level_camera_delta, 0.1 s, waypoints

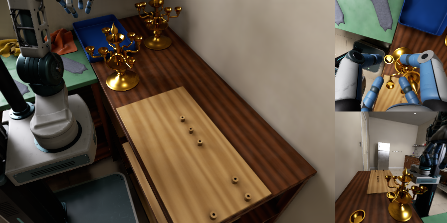R -385 486 1071, 0 100 0, 100 0 -5, 58, tips 0 -39 157, 39 0 157, 0 38 157, -38 0 157. Base. Camera 853, -1 72 69, 100 1 0

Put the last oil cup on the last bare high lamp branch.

done
